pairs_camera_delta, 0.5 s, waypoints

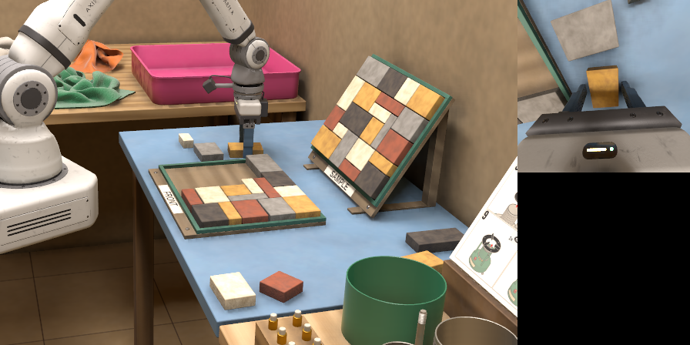R -30 -58 1885, -4 93 37, -14 -37 92, 65. Camera 661, 5 -93 -37

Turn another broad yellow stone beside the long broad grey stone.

position x=+0 y=+0 z=+0 grip=-24
